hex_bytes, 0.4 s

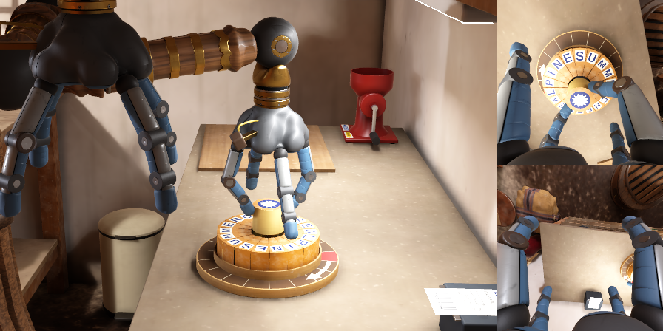R -166 262 760, 0 100 0, 64 0 77, 195, tips 0 -110 179, 109 0 179, 0 109 179, -109 0 179. L 41 457 1172, 0 100 1, -97 0 -26, 50, tips 0 35 179, 126 0 173, 0 -35 179, -116 0 177. Base. Camera 573, 0 31 95, 100 -1 0

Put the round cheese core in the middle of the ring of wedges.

8008008008008008000008008008008008008008008008008008008008097FF878800800800D19800800800800800800800800800800800800800800800
